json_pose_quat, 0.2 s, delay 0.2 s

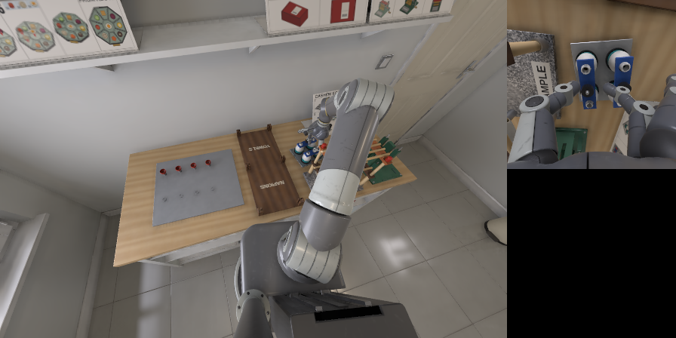R 654 -262 138, 1 1 -100, 97 23 1, 40, tips 0 -32 175, 30 122 159, 0 31 178, -30 124 158. Base. Head -5 57. Camera 10 150 923, 54 -4 -84, -8 -100 0
{"arm": {"position": [0.654, -0.262, 0.138], "rotation": [0.002, 0.620, 0.784, 0.005], "gripper": 0.040, "thumb": [0.000, -0.032, 0.175], "index": [0.030, 0.122, 0.159], "middle": [0.000, 0.031, 0.178], "ring": [-0.030, 0.124, 0.158]}, "base": [0.000, 0.000, 0.000], "head": [-0.081, 0.997]}

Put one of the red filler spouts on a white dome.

{"arm": {"position": [0.653, -0.163, 0.139], "rotation": [0.000, 0.613, 0.790, 0.003], "gripper": 0.042, "thumb": [0.000, -0.033, 0.176], "index": [0.030, 0.124, 0.157], "ring": [-0.030, 0.125, 0.157]}, "base": [0.000, 0.000, -0.001], "head": [-0.080, 0.997]}
